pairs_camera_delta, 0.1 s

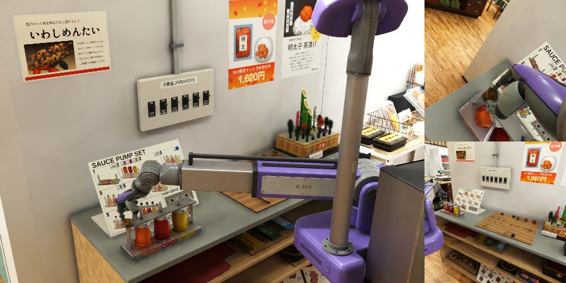R -296 274 1471, 2 93 36, -84 -18 51, 10, tips 16 26 121, 15 71 123, 7 32 70, -8 29 65, -17 31 57. Base. Camera 925, 0 -93 -36

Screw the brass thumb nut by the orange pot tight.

position x=+0 y=-1 z=+0 rotation rx=-0.2 ry=-26.3 rz=-9.6 grip=+3 thumb thumb_x=+0 thumb_y=-3 thumb_z=+0 index index_x=+0 index_y=+0 index_z=+0 middle middle_x=+0 middle_y=+2 middle_z=+10 ring ring_x=+0 ring_y=+1 ring_z=+6 little little_x=+0 little_y=+0 little_z=+8 | base forward=+0 left=+0 turn_left=+0.0
